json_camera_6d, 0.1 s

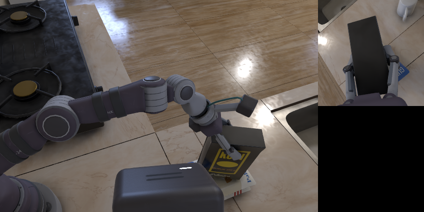R 153 74 492, 64 54 55, -9 76 -64, 45. Camera 640, 5 -64 -77
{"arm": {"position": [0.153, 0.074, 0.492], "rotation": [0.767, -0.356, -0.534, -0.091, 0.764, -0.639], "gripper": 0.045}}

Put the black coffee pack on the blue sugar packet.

{"arm": {"position": [0.153, 0.078, 0.496], "rotation": [0.768, -0.355, -0.533, -0.091, 0.763, -0.639], "gripper": 0.040}}
